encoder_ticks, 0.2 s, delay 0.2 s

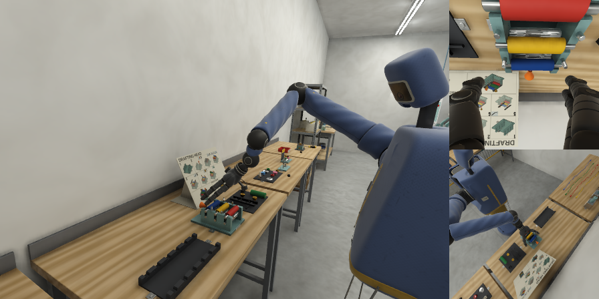R joints 118 13 -120 118 -57 -25 95, 779 70 993, 61 12 -78, -13 99 5, 152, tips 0 -91 177, 15 91 178, -15 91 178. Torso joints 656. Base. Camera 124 909 1455, 58 -79 -21, -80 -60 5
3395,2199,678,3389,1394,1766,3126,152,0,-91,177,15,91,178,-15,91,178,656,0,0,2048

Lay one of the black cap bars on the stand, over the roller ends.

3430,2359,644,3411,1529,1907,2754,152,0,-92,177,15,91,178,-15,91,178,656,0,0,2048
